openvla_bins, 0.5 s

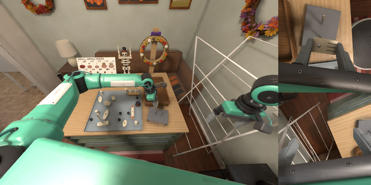R 380 135 421, 0 68 73, -98 -14 13, 110. L 121 74 666, 37 70 61, -24 71 -66, 45. Base. Head 11 47. Camera 746, 0 -68 -73

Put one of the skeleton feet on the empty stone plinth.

128 128 128 128 128 128 255 135 139 136 128 128 128 76 128 128 128 128 128
